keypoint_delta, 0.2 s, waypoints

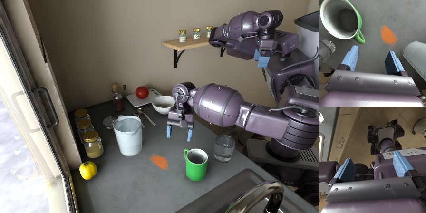R 452 287 859, 0 100 0, 26 0 97, 94. L 60 482 584, -10 98 -18, -97 -5 25, 68. Camera 619, -2 51 86, 100 4 0

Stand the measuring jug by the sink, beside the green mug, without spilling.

R501499500499500500499501500 L457508588505485466427483462
